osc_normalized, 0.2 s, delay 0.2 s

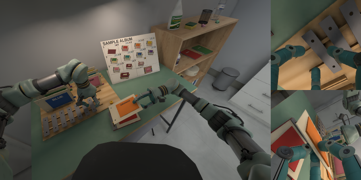R 449 23 92, -43 89 -16, 74 45 51, 0, tips 0 -7 145, 9 6 146, -6 2 145. L 468 277 48, 0 0 -100, -51 86 0, 45, tips 0 31 147, 26 -15 147, -26 -15 147. Base. Camera 107 5 559, 68 4 -73, 5 -100 0

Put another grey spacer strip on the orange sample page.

[-0.003, 0.016, -0.018, 0.010, -0.002, -0.014, 0.74, 0.000, 0.000, 0.000, 0.000, 0.000, 0.000, 0.000, 0.000, 0.000, 0.002, 0.005, -0.040, 0.000, 0.000, 0.000, 0.37, 0.000, 0.000, 0.000, 0.000, 0.000, 0.000, 0.000, 0.000, 0.000, 0.000, 0.000, 0.000]
